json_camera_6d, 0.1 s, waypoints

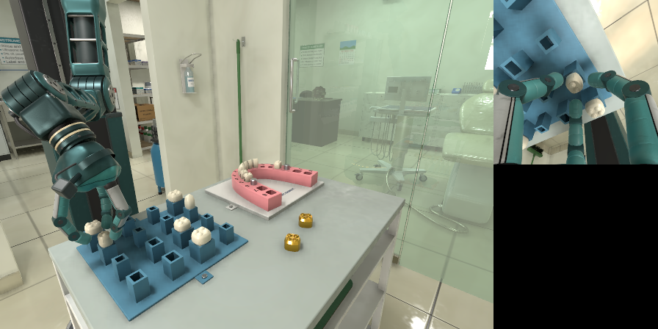R -262 117 466, 2 95 33, -96 -7 27, 37, tips 0 -27 153, 23 13 153, -23 14 153. Base. Camera 321, -2 -95 -32
{"arm": {"position": [-0.262, 0.117, 0.466], "rotation": [-0.283, 0.318, -0.905, -0.959, -0.075, 0.274], "gripper": 0.037, "thumb": [0.000, -0.027, 0.153], "index": [0.023, 0.013, 0.153], "middle": [-0.023, 0.014, 0.153]}, "base": [0.000, 0.000, 0.000]}

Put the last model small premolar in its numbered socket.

{"arm": {"position": [-0.261, 0.129, 0.470], "rotation": [-0.276, 0.314, -0.908, -0.961, -0.071, 0.268], "gripper": 0.037, "thumb": [0.000, -0.027, 0.153], "index": [0.023, 0.013, 0.153], "middle": [-0.024, 0.013, 0.153]}, "base": [0.000, 0.000, 0.000]}
